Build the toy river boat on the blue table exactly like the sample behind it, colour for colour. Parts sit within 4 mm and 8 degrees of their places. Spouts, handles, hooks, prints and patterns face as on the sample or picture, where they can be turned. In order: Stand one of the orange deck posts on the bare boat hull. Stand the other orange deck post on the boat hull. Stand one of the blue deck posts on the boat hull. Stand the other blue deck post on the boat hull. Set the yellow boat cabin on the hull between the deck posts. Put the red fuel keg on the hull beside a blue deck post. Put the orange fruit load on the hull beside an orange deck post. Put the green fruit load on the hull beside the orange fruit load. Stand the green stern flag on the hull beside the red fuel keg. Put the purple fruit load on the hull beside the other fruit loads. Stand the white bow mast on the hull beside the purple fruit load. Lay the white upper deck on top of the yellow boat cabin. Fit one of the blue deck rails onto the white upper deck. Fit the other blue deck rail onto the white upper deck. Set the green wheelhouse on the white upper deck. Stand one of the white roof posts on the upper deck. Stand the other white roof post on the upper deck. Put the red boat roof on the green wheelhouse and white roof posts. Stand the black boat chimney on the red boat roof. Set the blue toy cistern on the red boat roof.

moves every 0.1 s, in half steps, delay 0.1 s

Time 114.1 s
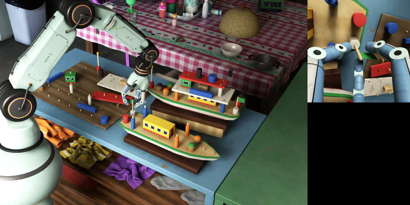C535 R484743600477597496437488577030t500477646i520511646m480512646e437631569

R428458543500506497500
R413490551500508497500
R407506557500508494500
R407514557500508494500
R406516556501508496500
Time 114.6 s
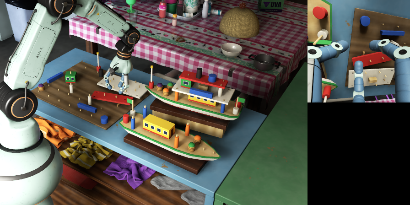C535 R464734612481598497442491581041t500471646i525514646m475514646e422622569

R407518554501508496500
R406518556501508496500
R409520555500508497500
R406522556500508497500
R407522554501508496500
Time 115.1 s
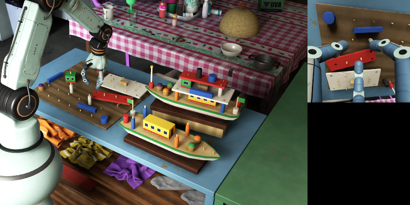C535 R438739627485599498448494585041t500471646i525514646m475514646e411620574

R407524557501508496500
R409524555501508496500
R409526555501508496500
R410526554501508496500
R410528554501508496500
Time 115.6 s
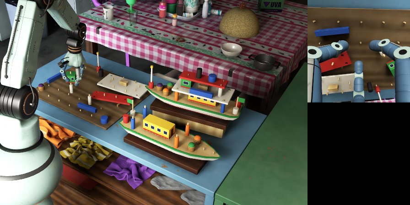C535 R412745642490600498454497589041t500471646i525514646m475514646e402622584

R409530555501508496500
R407532557503508497500
R409530555503508497500
R413530551501508496500
R414532549501508496500
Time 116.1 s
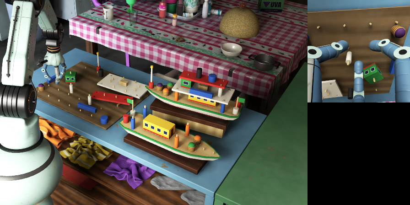C535 R387753657495600499461499592041t500471646i525514646m475514646e390630596

R422532546503506497500
R433530540503506497500
R452524530
R466520521501502498500
R482512511
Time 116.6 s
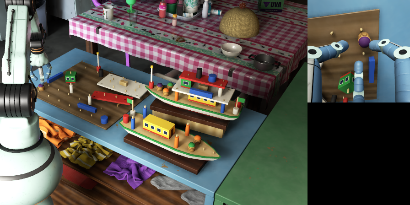C535 R367762669499600500467500594041t500471646i525514646m475514646e380640606

hold
R500500500
hold
R500502500
R503512500
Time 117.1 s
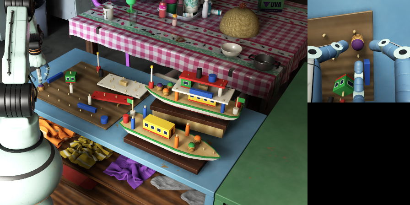C535 R365763670499600500467499594041t500471646i525514646m475514646e378642608

R504524498500502500500
R503530500
R501530498
R500524500
R500518500
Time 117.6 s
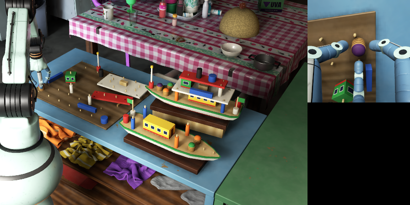C535 R365769670499600500468499595041t500471646i525514646m475514646e378645610

R500514500
R500510500
hold
hold
Rt500504500i496498500m504498500
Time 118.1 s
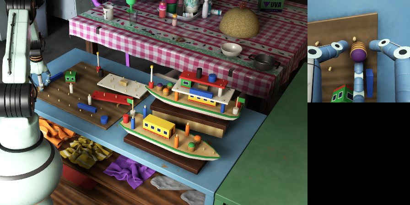C535 R365773670499600500468499595041t500471646i525514646m475514646e378647612

hold
Rm504498500
Rt500504500i496498500m504498500
Ri496498500m504498500
Rt500504500i496498500m504497500
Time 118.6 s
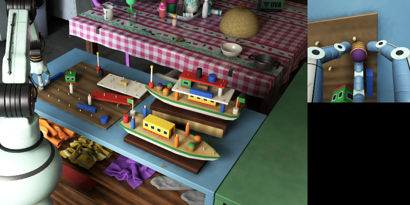C535 R365773670499600500468499595031t500477646i520512646m480512646e378647612

Rt500504500i496498500m504497500
Rt500501500i496497500m500499500
Rt500501499i497498498m504498498
Rt500505498i493495496m508496496
Rt500507497i492495495m510495495
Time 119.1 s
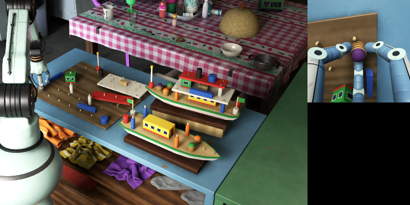C535 R365773670499600501468499595026t500478646i518510646m482510647e378647612

Rt500505498i494497497m507496497
Rt500505498
hold
hold
R505482497
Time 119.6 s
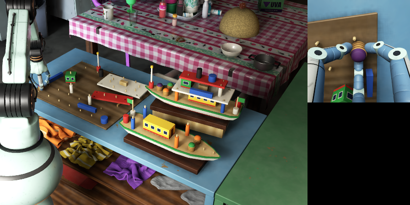C535 R365773670499600500468499595025t500479646i517510646m483510646e378647612

R516464490
R539458473500502500500
R563460459500504500500
R577462448500504500500t500506498i493496497m508496497
R583466445500504500500i492496497
